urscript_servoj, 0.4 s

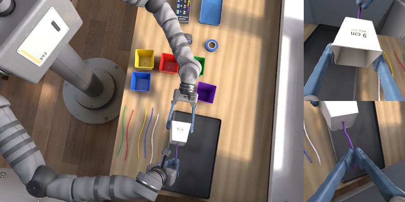R joints 77 28 -73 67 -117 82 -101, 714 -106 200, 24 41 -88, 88 30 38, 0. L joints 43 32 -52 80 -86 42 -71, 659 31 140, 39 -86 -34, -91 -41 0, 83. Camera 592 -81 1211, -9 13 -99, 83 56 0
servoj([1.3393, 0.4802, -1.2721, 1.1694, -2.0477, 1.4323, -1.7561]) # right
rq_move(255) # right
servoj([0.7518, 0.5579, -0.9098, 1.4010, -1.4993, 0.7414, -1.2362]) # left
rq_move(85) # left

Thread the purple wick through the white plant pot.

servoj([0.7046, 0.5600, -0.8649, 1.4017, -1.4444, 0.7380, -1.3125]) # left
rq_move(104) # left
